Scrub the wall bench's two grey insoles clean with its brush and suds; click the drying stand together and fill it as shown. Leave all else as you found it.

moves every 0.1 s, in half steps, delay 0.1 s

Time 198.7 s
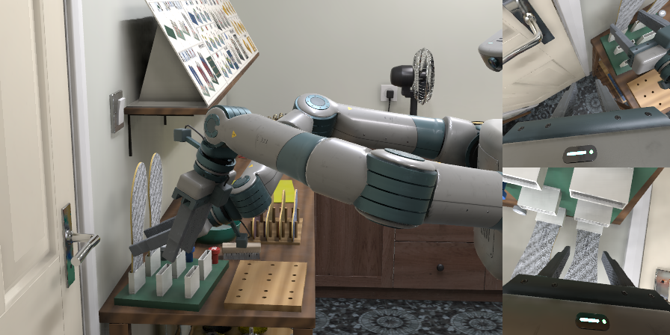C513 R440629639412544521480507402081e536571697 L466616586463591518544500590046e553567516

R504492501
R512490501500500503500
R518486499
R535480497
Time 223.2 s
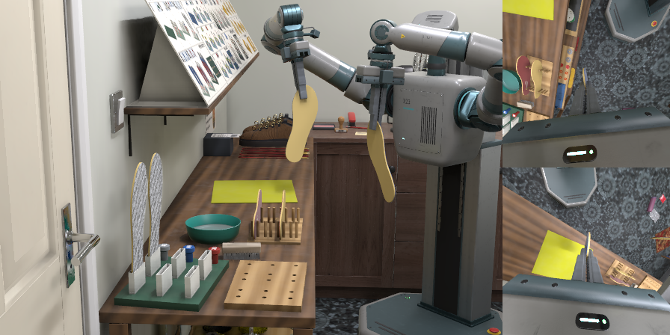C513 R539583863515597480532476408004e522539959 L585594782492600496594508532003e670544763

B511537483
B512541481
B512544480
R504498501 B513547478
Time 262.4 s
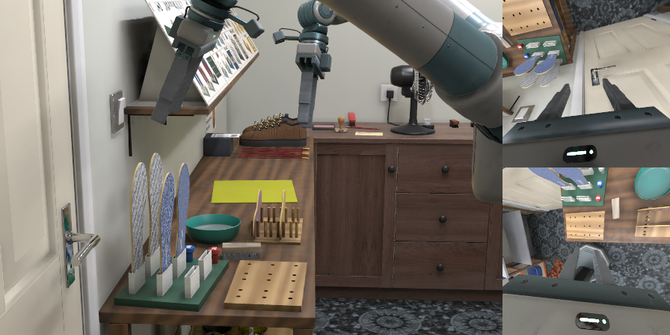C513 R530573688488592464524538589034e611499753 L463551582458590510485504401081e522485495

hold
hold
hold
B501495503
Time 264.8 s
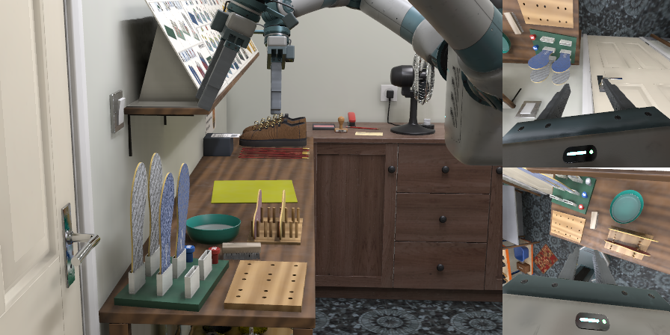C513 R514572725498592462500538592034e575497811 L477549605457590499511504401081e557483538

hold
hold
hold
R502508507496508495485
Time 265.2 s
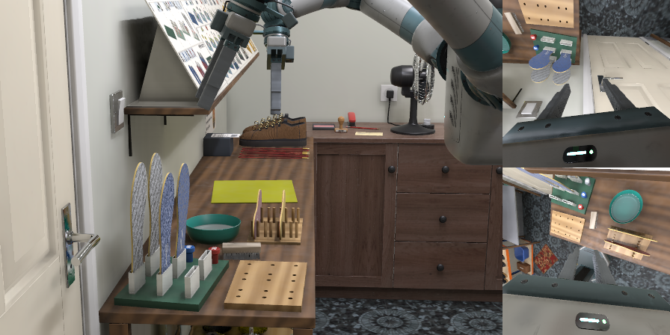C513 R514572726498592462500538592034e575497811 L477549606457590499511504401081e557483538

R503524522491516488500
R503550548484534478500e518570539
R503572571476548469500
R504592589471562459500
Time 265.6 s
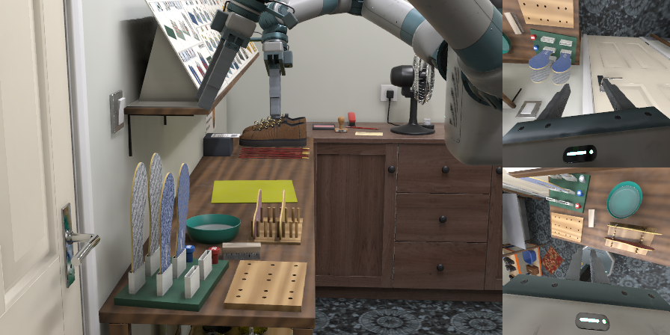C513 R514577730501590457514543589019e577501814 L477550606457590499511504401081e557483538

R507602602468568453500e553616556
R510608607469572445500e548608545
R509608609467570441500e540596534
R511610610468568437500e525574520
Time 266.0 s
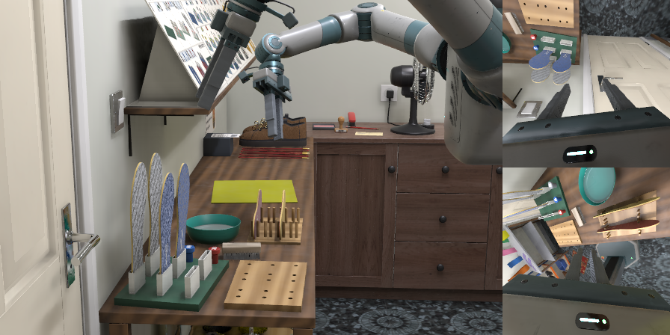C513 R514594747505580440559546566019e585520824 L477549606457590499511504401081e557483538

R511608610468566437500
R517608612471564437500
R521604613471564439500
R529598606472560445500e516574505
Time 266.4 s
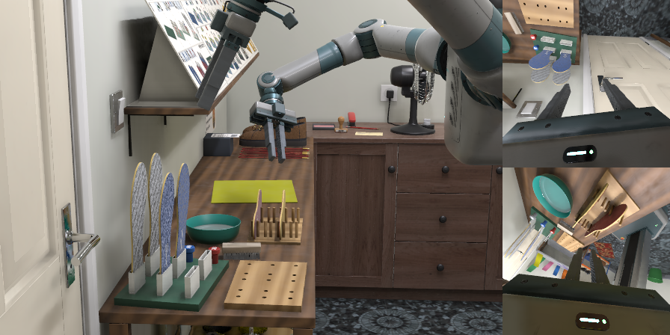C513 R516613766506564424592526529019e590533827 L477549606457590499511504401081e557483538

R531588593474556455500e525576507
R528574565482544468500e531570506
R522558537488530480500e523556503
R514538511495516491500e517536501
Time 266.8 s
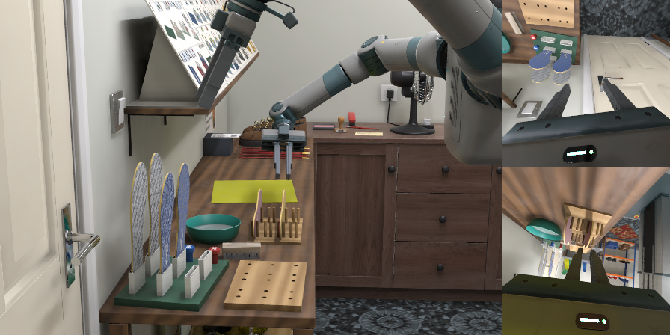C513 R521628782496552415600503497019e594545828 L477549606457590499511504401081e557483538

R506522495e501522498
Re501510498
hold
hold
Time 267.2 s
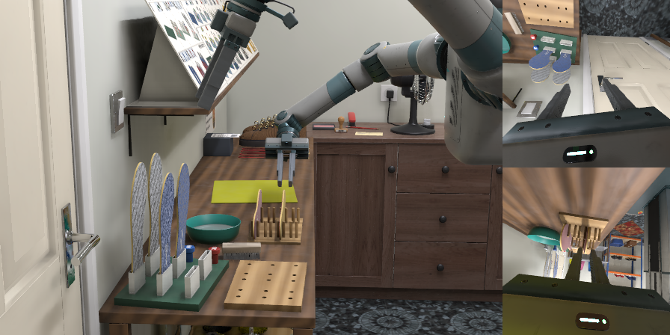C513 R522632782493551414600500492019e596550828 L477549606457590499511504401081e557483538

hold
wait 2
R501502496
R502506491
R499514484500502500500e495518496
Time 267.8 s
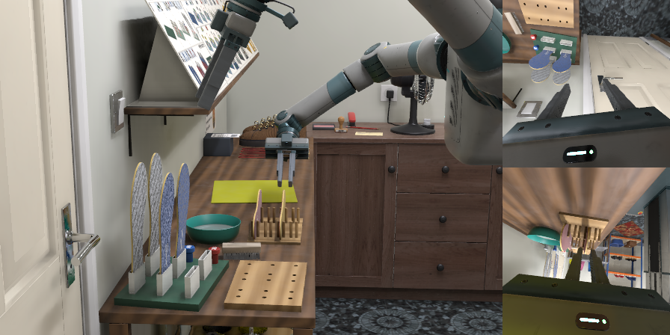C513 R522633782493551414600500492019e596550828 L477549606457590499511504401081e557483538

R498520476e498526496
R499526466e496532495
R498526458e492532494
R497524455e495532494
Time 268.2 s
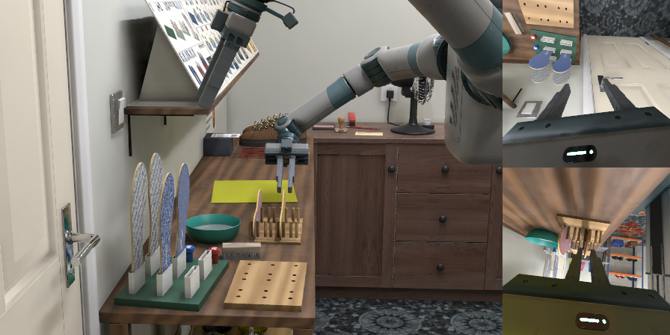C513 R521637778493551414600500492019e596553828 L477549606457590499511504401081e557483538

R497522455e495530494
R500518464e499526494
R500512474e496520495
R501506486
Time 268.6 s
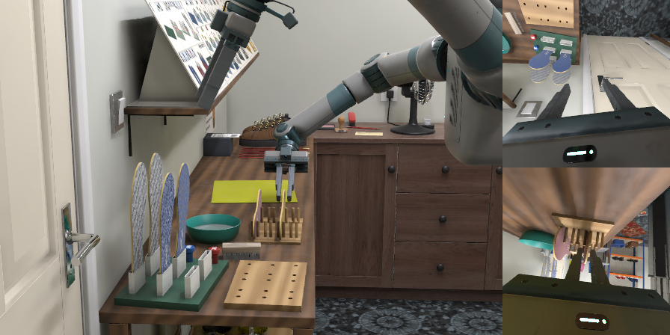C513 R521641771493551414600500491019e596558827 L477549606457590499511504401081e557483538

hold
hold
hold
R501496498500500500481
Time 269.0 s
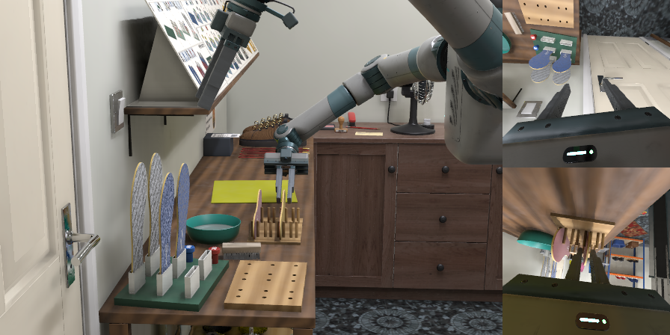C513 R521642770493551414600500491019e596559827 L477549606457590499511504401081e557483538

hold
hold
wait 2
R502490497
R502478497
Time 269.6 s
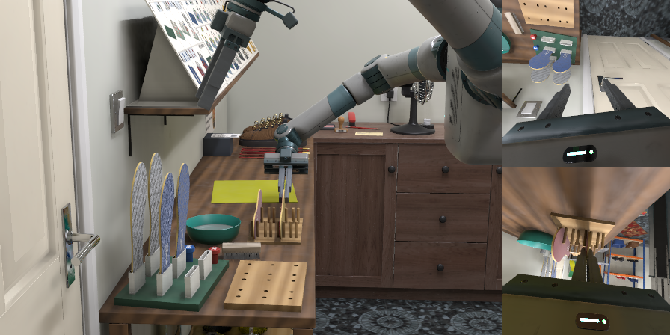C513 R520641770493551414600500491004e596559827 L477549606457590499511504401081e557483538

R502458497e515494507
R502440497
R502428491499498504500
R496420479501494511500
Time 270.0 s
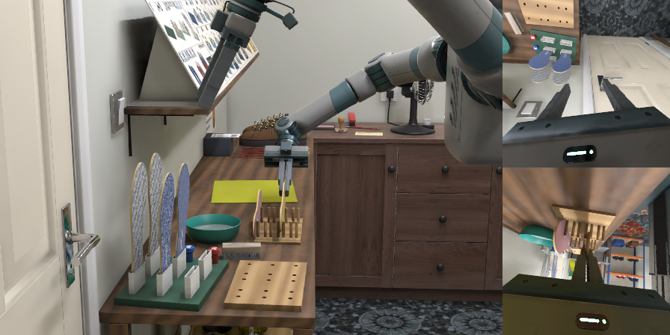C513 R521635770492551414600500491004e599557828 L477549606457590499511504401081e557483538

R490426451506486525500
R480434421511476541500
R473444388516466558500
R466450367521458570500
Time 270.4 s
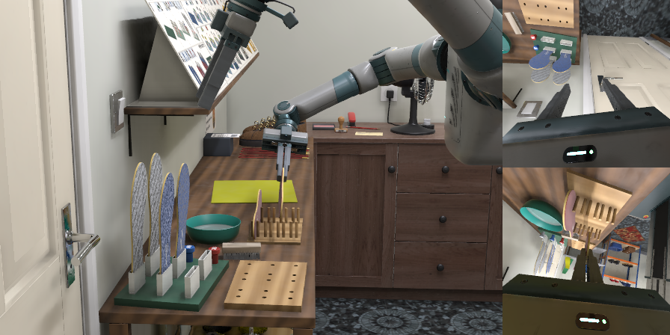C513 R518623761492553416599516501004e602553829 L477549606457590499511504401081e557483538

R461454355527452577500e444496484
R459456351530448579500e429498477
R458456353531446577500e412494470
R460458352532444576500e401496461
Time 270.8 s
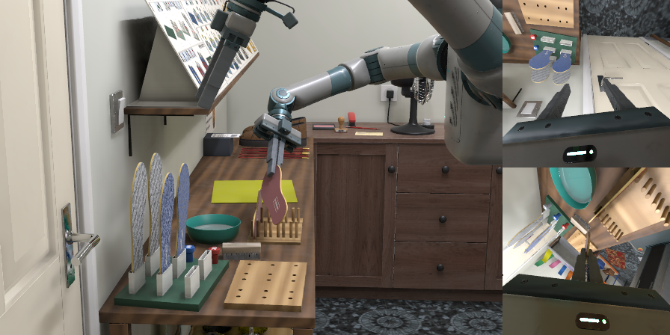C513 R512616737490562422578553532004e594552827 L477549606457590499511504401081e557483538

R459460354533442574500e388490451
R459460354533440571500e377488437
R459460354534438570500e370480426
R459460354536436568500e365476413
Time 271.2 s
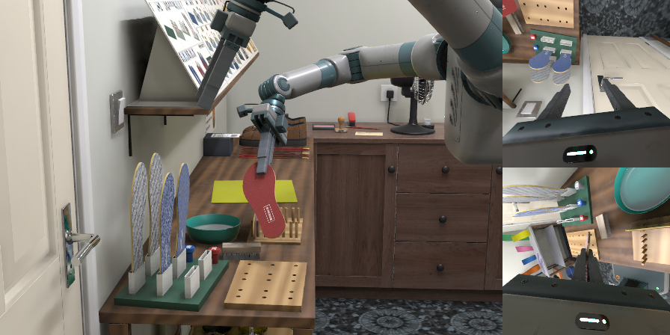C513 R504609712486571431533569564004e576551820 L477549606457590499511504401081e557483538

R459460354535434565500e363470399
R458456353536434564500e365460384
R456456354536430561500
R456456354537428557500
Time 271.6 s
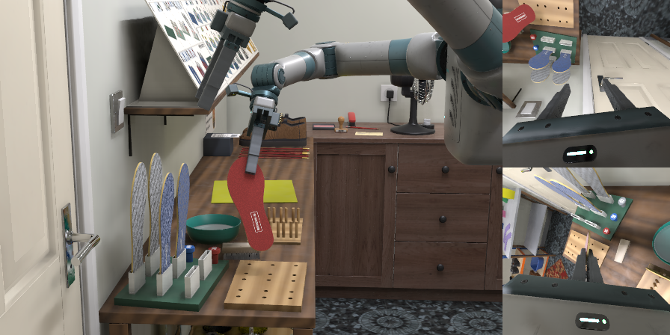C513 R497603687483579441479556580004e554546804 L477549606457590499511504401081e557483538

R452456356537426554500
R448456358537424550500e398438334
R441456360537422547500
R438458365536422541500
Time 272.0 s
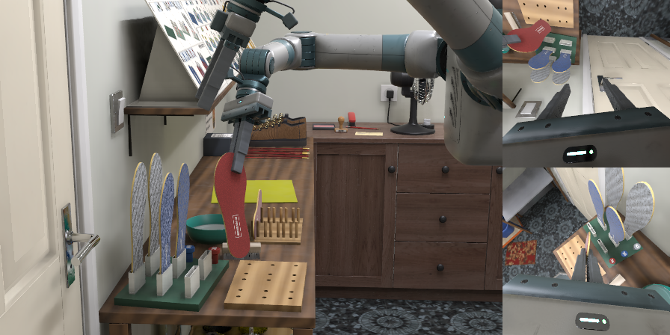C513 R488596663481585451432525569004e534537779 L477550606457590499511504401081e557483538

R432466376533422536500
R431476390529426528500
R439492419521440519500
R453502446513458513500
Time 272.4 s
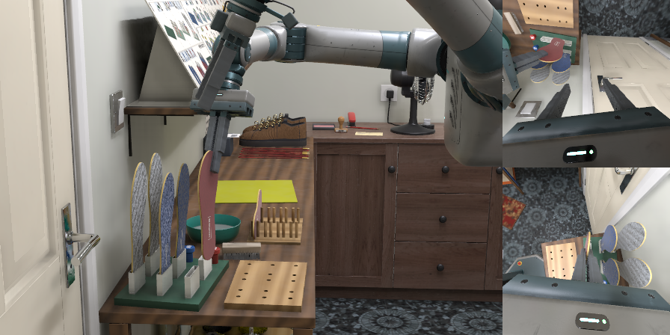C513 R477591641485591460406499533004e523529749 L477550605457590499511504401081e558484538

R471508475505478506500
R488508493
hold
hold
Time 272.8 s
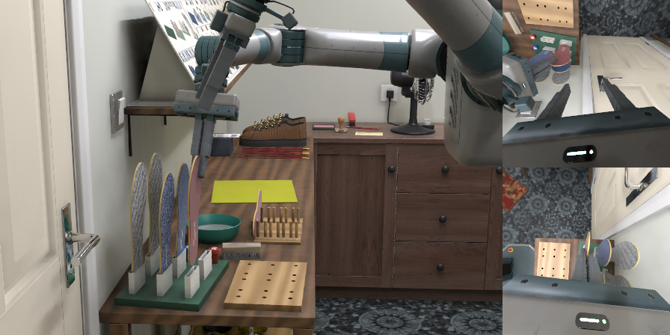C513 R472592636487592462402494519004e521531737 L477550606457590499511504401081e558484539

R502500501500500500500
R502500501
hold
hold
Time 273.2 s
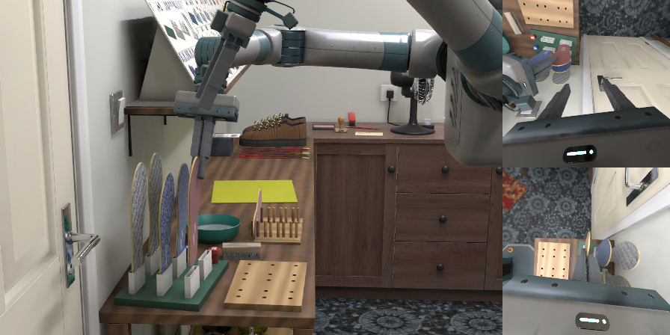C513 R471592636487592462402494519004e521531737 L477550605457590499511504401081e558484538

hold
hold
R504496505
R505496506
hold
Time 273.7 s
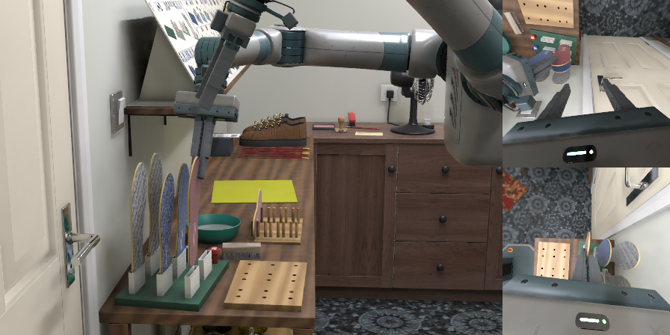C513 R471593636487592462402494519004e521531737 L477550606457590499511504401081e558484538

R504498505
hold
hold
hold
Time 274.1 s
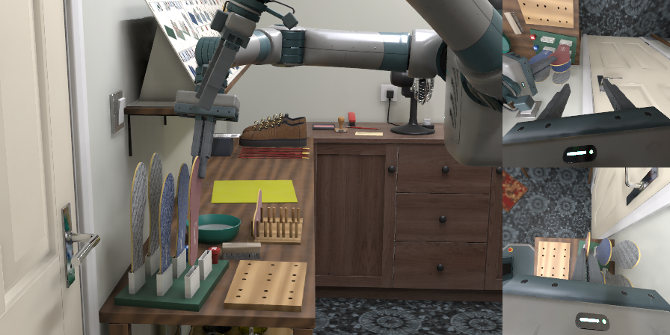C513 R472592637487592462402494519004e521531738 L477550606457590499511504401081e558484538

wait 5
R502500501
R500502500
R500506500497500500500
R499508502e500504500
R500510503e500504500
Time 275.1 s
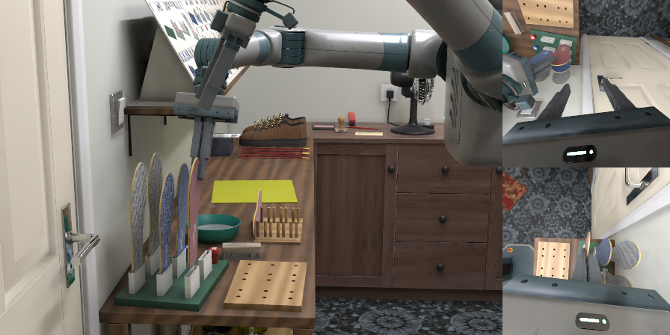C513 R471593636487591462402494519004e521532737 L477550606457590499511504401081e558484538

R502512504e500506500
R503514502
R504516501
R503514502
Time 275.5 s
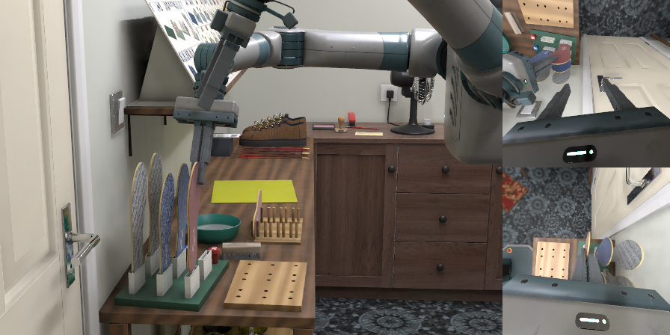C513 R471596637487591461402494519004e521532738 L477549606457590499511504401081e557483538

R503510502
R503504502
hold
hold
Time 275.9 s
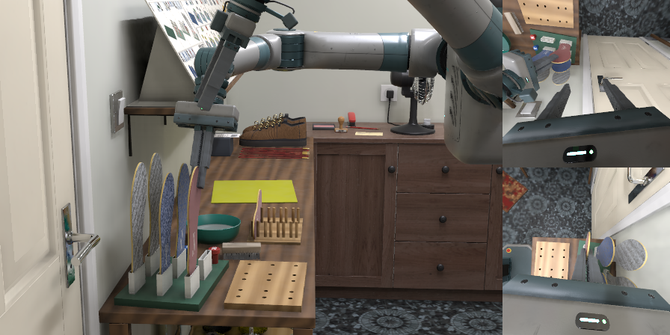C513 R471598637487591461402494519004e521534738 L477550606457590499511504401081e557483538

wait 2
R503508502
R503520502
R503534502
R502540501
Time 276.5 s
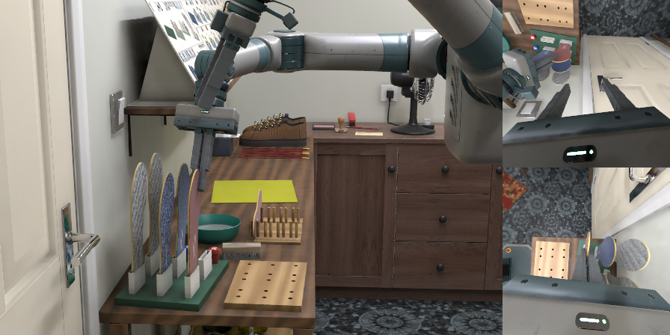C513 R471600637487591461402494519004e521534738 L477550606457590499511504401081e557483538

R502536501
R502528501
R504518501
R504512501
